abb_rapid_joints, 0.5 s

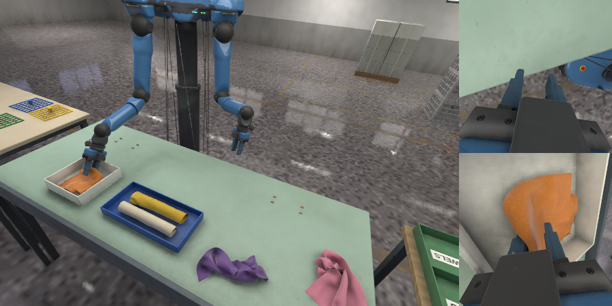R joints 27 8 74 -3 -45 -85, 544 -459 34, 51 -30 -81, 70 -41 59, 30. L joints 20 -1 105 13 -97 -78, 443 297 111, 17 -17 -97, -86 -51 -6, 39. Torso joints 790. Base. Camera 1455 113 824, -81 12 -58, 9 99 8
T_ROB_R: MoveAbsJ [26.7,7.5,73.9,-3.0,-45.4,-84.7], vmax, fine, tool0;
T_ROB_R: g_MoveTo 29.9;
T_ROB_L: MoveAbsJ [20.2,-1.4,104.8,12.8,-97.2,-77.8], vmax, fine, tool0;
T_ROB_L: g_MoveTo 38.7;
Set_torso [789.6];
Set_base [0.0,0.0,0.0];

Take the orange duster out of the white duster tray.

T_ROB_R: MoveAbsJ [26.6,4.9,79.9,-2.9,-48.8,-84.8], vmax, fine, tool0;
T_ROB_R: g_MoveTo 33.0;
